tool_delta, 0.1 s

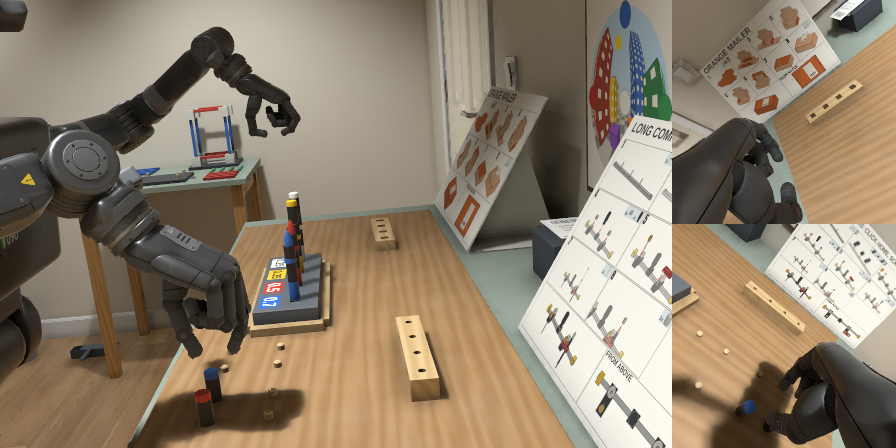R -158 283 670, 0 100 0, 100 0 0, 14, tips 15 27 125, 15 67 125, 6 43 74, -10 40 66, -21 39 60. L -143 156 1412, 0 100 0, -100 0 0, 15, tips 17 -26 107, 17 -68 108, 6 -43 74, -9 -40 66, -21 -39 59. Base. Camera 371, -2 24 97, 100 10 0

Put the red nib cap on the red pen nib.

R472488517500500500500t500500500i500500500m500500500r500500500l500500499 L500500500500500500499m500500500r500500500l500500500 B500500500
